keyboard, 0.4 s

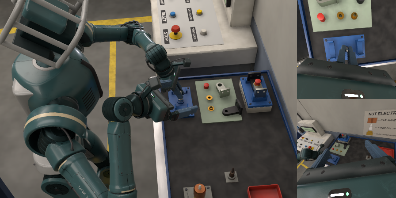R 34 819 715, 76 40 51, 55 1 -83, 110. L 49 1117 985, 39 91 -10, -26 1 -97, 9. Base. Camera 1173, -5 75 65, 100 7 0

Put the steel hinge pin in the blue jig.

L> f9 x9
